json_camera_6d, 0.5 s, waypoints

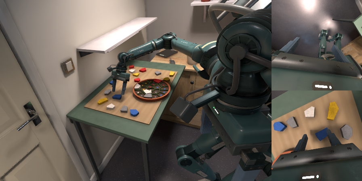R -109 4 1021, -16 97 20, -82 -25 52, 66. L 155 115 306, 10 83 55, -6 -55 83, 110. Base. Camera 626, -10 -83 -55
{"right": {"position": [-0.109, 0.004, 1.021], "rotation": [-0.552, 0.079, -0.830, -0.818, -0.245, 0.521], "gripper": 0.066}, "left": {"position": [0.155, 0.115, 0.306], "rotation": [-0.994, 0.112, 0.007, -0.057, -0.552, 0.832], "gripper": 0.110}, "base": [0.000, 0.000, 0.000]}

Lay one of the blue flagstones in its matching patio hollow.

{"right": {"position": [-0.125, 0.005, 1.025], "rotation": [-0.591, 0.047, -0.806, -0.782, -0.281, 0.557], "gripper": 0.066}, "left": {"position": [0.155, 0.114, 0.306], "rotation": [-0.994, 0.112, 0.007, -0.056, -0.552, 0.832], "gripper": 0.110}, "base": [0.000, 0.000, 0.001]}
